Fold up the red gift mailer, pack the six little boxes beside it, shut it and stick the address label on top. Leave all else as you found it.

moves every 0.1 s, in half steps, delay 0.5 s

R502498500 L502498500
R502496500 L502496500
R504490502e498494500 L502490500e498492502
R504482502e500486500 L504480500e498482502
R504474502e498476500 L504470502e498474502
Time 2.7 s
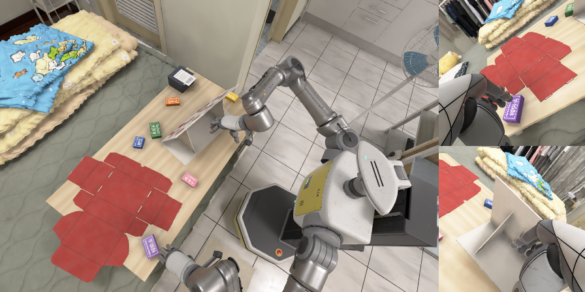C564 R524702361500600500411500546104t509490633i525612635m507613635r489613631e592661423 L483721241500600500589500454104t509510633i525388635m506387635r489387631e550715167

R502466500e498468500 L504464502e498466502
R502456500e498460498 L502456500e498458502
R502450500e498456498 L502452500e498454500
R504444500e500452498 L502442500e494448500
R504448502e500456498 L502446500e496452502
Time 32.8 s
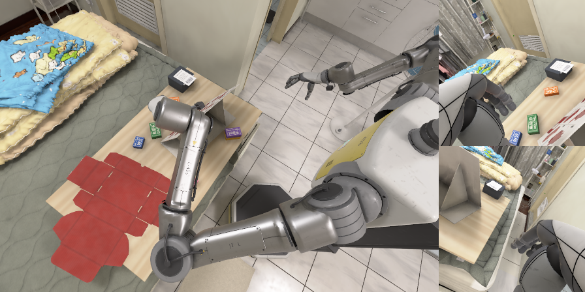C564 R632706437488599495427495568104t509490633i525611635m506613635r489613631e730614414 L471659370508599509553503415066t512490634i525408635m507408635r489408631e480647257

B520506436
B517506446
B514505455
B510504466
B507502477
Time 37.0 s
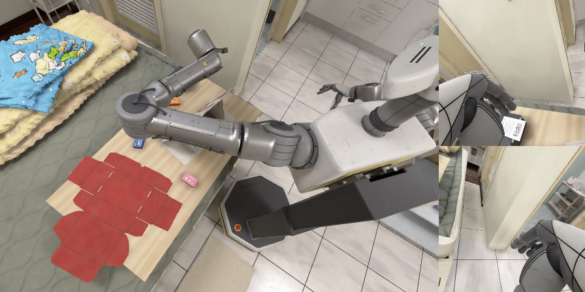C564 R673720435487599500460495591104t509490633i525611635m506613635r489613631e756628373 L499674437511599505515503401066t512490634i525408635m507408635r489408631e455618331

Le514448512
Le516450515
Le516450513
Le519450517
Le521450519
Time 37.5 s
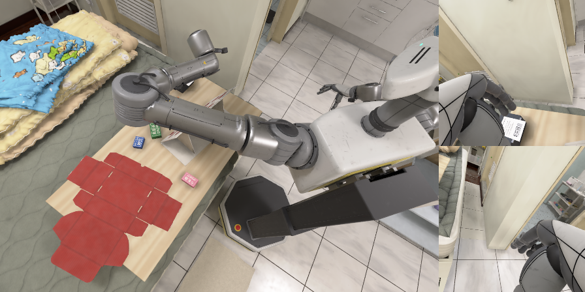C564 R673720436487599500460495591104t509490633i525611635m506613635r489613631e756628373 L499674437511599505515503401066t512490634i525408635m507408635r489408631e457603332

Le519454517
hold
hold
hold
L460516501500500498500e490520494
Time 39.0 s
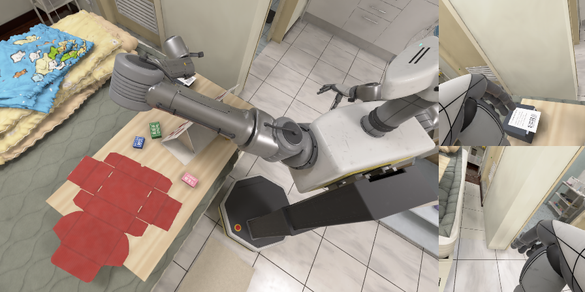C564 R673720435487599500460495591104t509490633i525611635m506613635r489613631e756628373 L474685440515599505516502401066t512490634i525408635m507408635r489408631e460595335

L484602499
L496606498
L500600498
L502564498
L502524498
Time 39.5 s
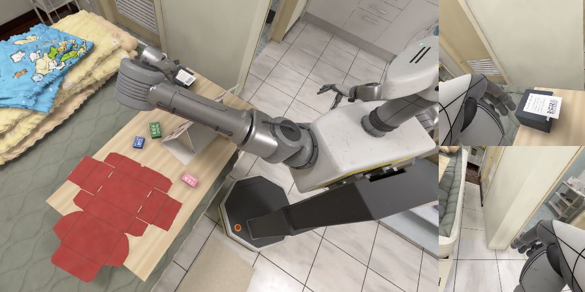C564 R673720435487599500460495591104t509490633i525611635m506613635r489613631e756628373 L454702442519598506518502402066t512490634i525408635m507408635r489408631e459607341

hold
hold
hold
hold
L504500500
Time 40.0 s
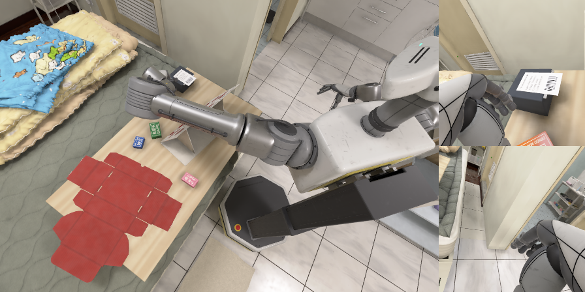C564 R673720436487599500460495591104t509490633i525611635m506613635r489613631e756628373 L453724442518598506518502402066t512490634i525408635m507408635r489408631e458623344

hold
L504498498
hold
hold
L512540500
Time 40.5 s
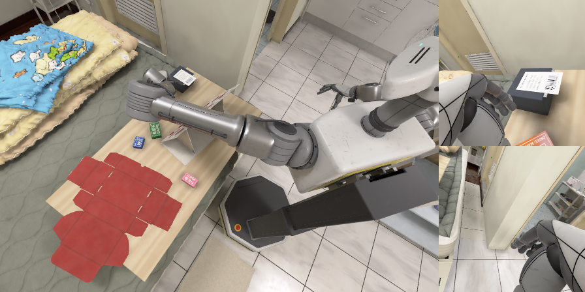C564 R673720435487599500460495591104t509490633i525611635m506613635r489613631e756628373 L453724442518598506518503402066t512490634i525408635m507408635r489408631e458623343

L520580505500502500500
L518608503
L506602502
L502594496
L500574496
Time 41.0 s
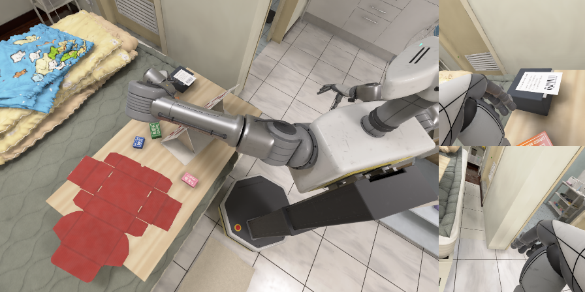C564 R673720435487599500460495591104t509490633i525611635m506613635r489613631e756628373 L454726442518598506518503402066t512490634i525408635m507408635r489408631e457626343

L500542498
L500514498
hold
hold
hold
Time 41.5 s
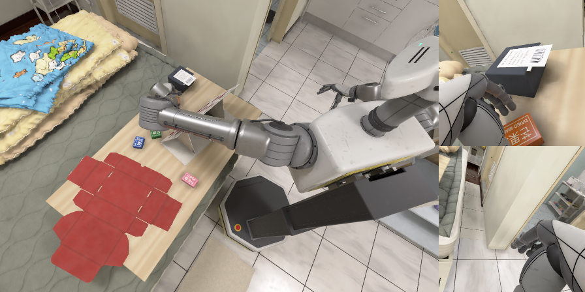C564 R673720436487599500460495591104t509490633i525611635m506613635r489613631e756628373 L456751443519598505517502402066t512490634i525408635m507408635r489408631e461647347

hold
Lt501497500i500503500m499503500r500503500
L502500498t501495500i500505500m499505500r500505500
Li500505500r500505500
Lt501496500i500505500m500505500r500505500
Lt501496500i500505500m500504500r500505500
Lt501496500i500505500m500504500r500505500
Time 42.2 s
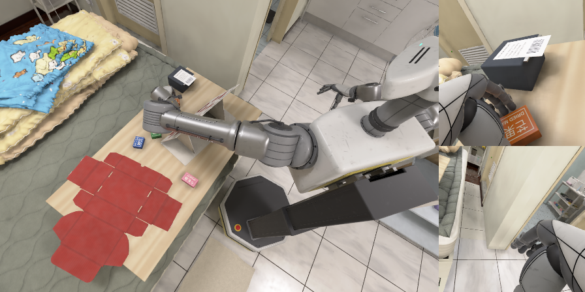C564 R673720435487599500460495591104t509490633i525611635m506613635r489613631e756628373 L456753443518598506517502402065t512489634i525409635m507409635r489409631e462649347

Lt501496500i500505500m500504500r500505500
Lt501496500i500505500m500504500r500505500
Lt501496500i500505500m500504500r500505500
Lt500501500i500500499m500504500r500500499
Li500499500m500501500r500499500
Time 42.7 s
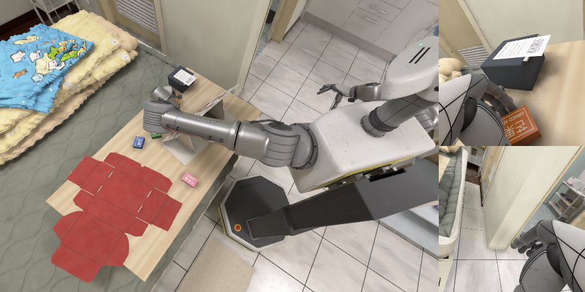C564 R673720435487599500460495591104t509490633i525611635m506613635r489613631e756628373 L456753443518598506517502402050t513482634i525417636m506416635r489417632e462649348

Lt500494499i500504499r500501500
Lt501487498i499507499m500501499r500501500
Lt501483497i499509498m500503499r500502499
Lt501484498i499508499r500503499
Lt501485498i500509499r500502500
Lt501486498
Lt501486498
Lt501486497m500504499r500503499
L502494498t501486497
L502482498t501486497
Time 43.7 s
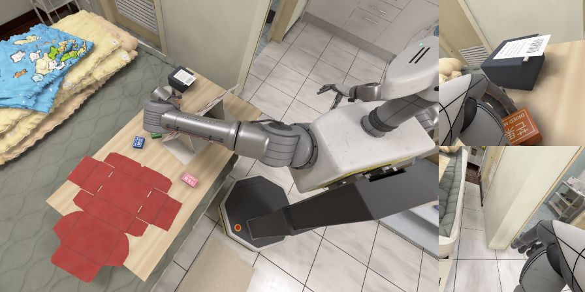C564 R673720435487599500460495591104t509490633i525611635m506613635r489613631e756628373 L456753443518598506517502402044t514480634i525421635m506420635r489420631e462649347

L500466498t501485498r500502500
L500438498t501485498
L502402498t501485498
L502378496t501485497
L502368496t501485497
Re500502504 L504396496t501485497e496400502
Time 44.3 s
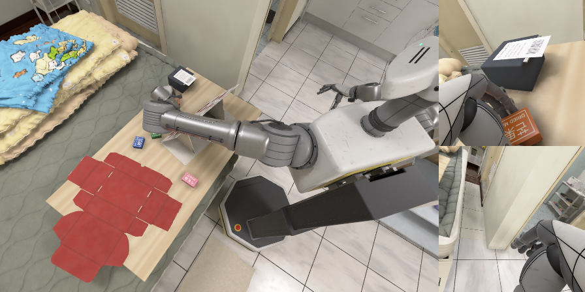C564 R673720436487599500460495591104t509490633i525611635m506613635r489613631e756628373 L456751443518598506517502402044t514481634i525421636m506420635r489420631e461647347

L504446496t501486498e502444508
Lt501486498i499509498e504478510
Lt501486498
Lt501485498
Lt501485498
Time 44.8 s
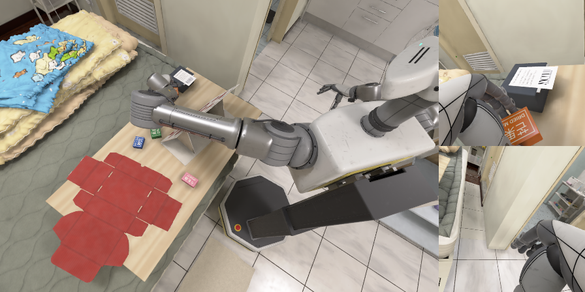C564 R673720435487599500460495591104t509490633i525611635m506613635r489613631e756628373 L456725443518598506518503402043t514480634i525421636m506420635r489420631e457625342

Lt501485498
Lt501485498
Lt501485498 B497504500
Lt501485498 B491511502
Lt501485497 B483520504
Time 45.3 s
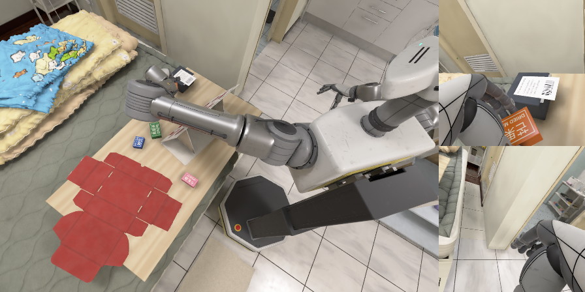C564 R673720436487599500460495591104t509490633i525611635m506613635r489613631e756628373 L456721443518598506517503402044t513481634i525422635m506421635r489420631e457622343

Lt501485497 B477529505
Lt501485497 B471536506
Lt501485498 B466542507
Lt501485498 B461547509
Lt501485498 B458552509
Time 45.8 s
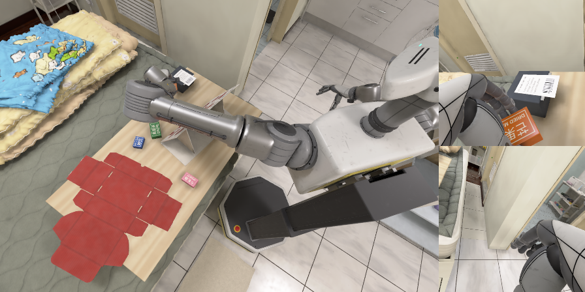C564 R670721432487599499459495591104t509490633i525611635m506613635r489613631e752628369 L453721439518598505518502402044t513481634i525421635m506421635r489420631e454622337

Lt501485498 B455554510
Lt501485497 B454555510
Lt501485497 B454555510
Lt501485497 B456554509
Lt501485498 B458552509
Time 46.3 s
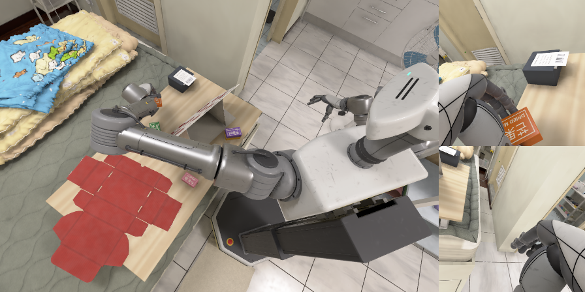C564 R650721410487599499457495590104t509490633i525611635m506613635r489613631e734628350 L433721411518598506521502402044t513481634i525421635m506421635r489420631e437622310

Lt501485498 B462547509
Lt501485498 B466542508
L504496500t501485498 B471535506
Lt501485497 B477528505
Lt501485497 B483520504
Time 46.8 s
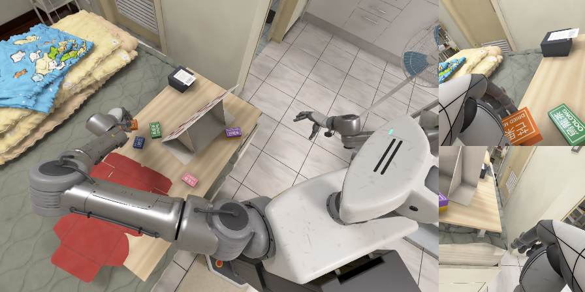C564 R625720382487599499454495589104t509490633i525611635m506613635r489613631e712628325 L408721375518598507524503403043t513481634i525421635m506421635r489420631e416622275

Lt501485497 B491512502
Lt501485498
Lt501485498
Lt501485498
Lt501485498
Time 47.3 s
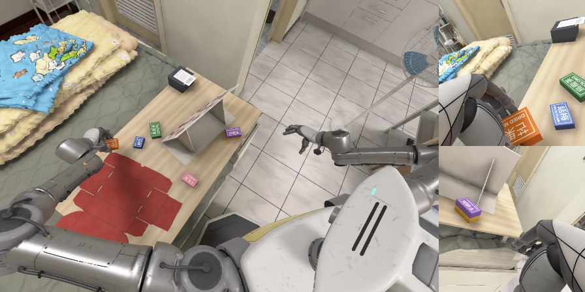C564 R611720364487599499452495588104t509490633i525611635m506613635r489613631e699628309 L394721352518598508526503403044t513481634i525421635m506421635r489420631e404622253

Lt501485498
Lt501485497
Lt501485497
Lt501485497
Lt501485498
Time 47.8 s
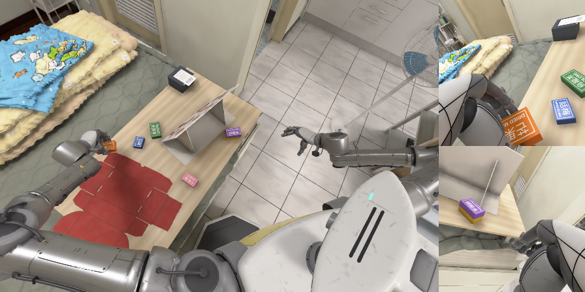C564 R610721364487599499452495588104t509490633i525611635m506613635r489613631e698628308 L393721352518598507526502403044t513481634i525421635m506421635r489420631e404622252

Lt501485498
L506498494t501485498
L545504478500502500500t501485498m500503500
L590508457t501485497
L614506446500502500500t501485497
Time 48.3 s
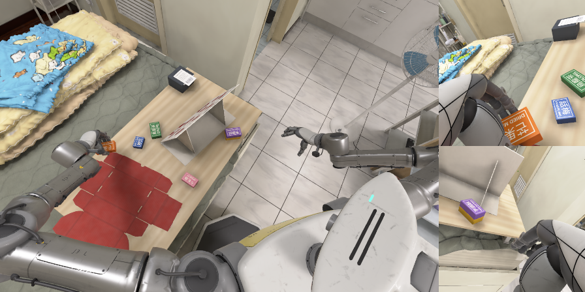C564 R610720363487599499452495588104t509490633i525611635m506613635r489613631e698628308 L393721352518598507526502403044t513481634i525421635m506421635r489420631e404622252

L618504444502504500500t501485497m500503499
L620506446t501485498
L622510446500504498500t501485498
L622510446500504498500t501485497
L622510446500506498500t501485497e503528480
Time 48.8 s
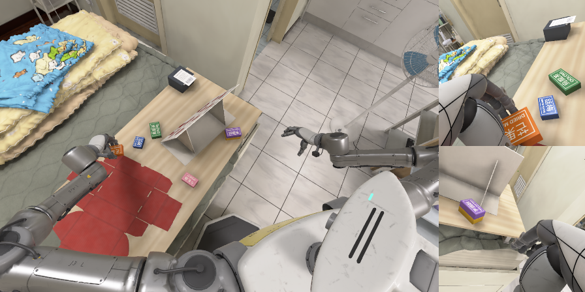C564 R610720363487599499452495588104t509490633i525611635m506613635r489613631e698628308 L408722345517598507525502403044t513481634i525421635m506420635r489420631e402630240

L622508448t501485497
L624508456500504498500t501485497
L627512470t501485497
L629512486t501485497
L628512502498502498500t500485498e526584563
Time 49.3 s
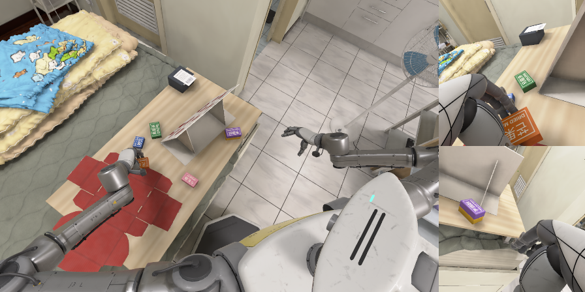C564 R610720363487599499452495588104t509490633i525611635m506613635r489613631e698628308 L438725331517598507522503403043t513481634i525421635m506420635r489420631e402639229

L628512514t500485498e535588579
L627512526t500485498e545590592
L623512532t501485497e557588596
L619510544t501485497e566578604
L612508560t501485497e574566609
